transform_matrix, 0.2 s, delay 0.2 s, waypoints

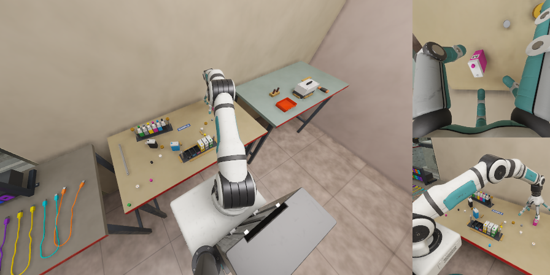R 701 -370 126, 1 -22 -98, 93 36 -8, 94, tips 0 -55 146, 113 -37 129, 32 44 147, -32 45 146, -112 -37 129. Base. Camera 5 146 861, 49 -31 -82, -53 -85 0
matrix: -0.369 0.929 0.005 0.701 0.907 0.362 -0.217 -0.370 -0.203 -0.075 -0.976 0.126; gripper: 0.094; thumb: 0.000 -0.055 0.146; index: 0.113 -0.037 0.129; middle: 0.032 0.044 0.147; ring: -0.032 0.045 0.146; little: -0.112 -0.037 0.129
base: 0.000 0.000 0.000

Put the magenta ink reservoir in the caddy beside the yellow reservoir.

matrix: -0.368 0.930 0.013 0.718 0.905 0.361 -0.223 -0.388 -0.212 -0.071 -0.975 0.121; thumb: 0.000 -0.054 0.146; index: 0.112 -0.037 0.129; middle: 0.032 0.044 0.146; ring: -0.033 0.045 0.146
base: -0.001 0.000 0.000
